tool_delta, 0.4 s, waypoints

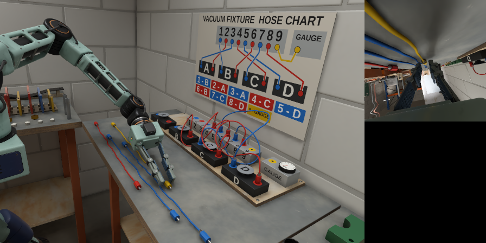R -26 410 618, 47 47 -75, 85 0 53, 23. Base. Camera 1287, 2 36 93, 100 -6 0

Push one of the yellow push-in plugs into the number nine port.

R504500504500500500500 B500500500
